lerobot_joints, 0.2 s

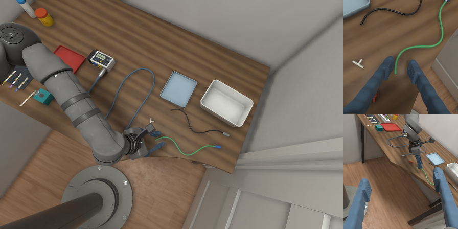R joints 8 55 12 121 -90 101 -108, 390 -237 285, 7 90 -43, 89 13 43, 124. L joints 84 35 -110 111 -165 78 68, 584 120 45, 58 -4 -81, -7 -100 -1, 28. Camera 549 18 746, 18 24 -95, 90 -43 6
{"right_j1.pos": 7.9, "right_j2.pos": 55.1, "right_j3.pos": 12.0, "right_j4.pos": 121.3, "right_j5.pos": -90.5, "right_j6.pos": 100.6, "right_j7.pos": -107.6, "right_grip.pos": 100, "left_j1.pos": 83.5, "left_j2.pos": 35.2, "left_j3.pos": -110.2, "left_j4.pos": 111.3, "left_j5.pos": -164.5, "left_j6.pos": 77.5, "left_j7.pos": 68.3, "left_grip.pos": 23}

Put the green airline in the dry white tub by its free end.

{"right_j1.pos": 7.8, "right_j2.pos": 55.0, "right_j3.pos": 12.2, "right_j4.pos": 121.3, "right_j5.pos": -90.5, "right_j6.pos": 100.5, "right_j7.pos": -107.6, "right_grip.pos": 100, "left_j1.pos": 86.4, "left_j2.pos": 32.9, "left_j3.pos": -115.6, "left_j4.pos": 109.4, "left_j5.pos": -163.7, "left_j6.pos": 74.7, "left_j7.pos": 75.7, "left_grip.pos": 23}
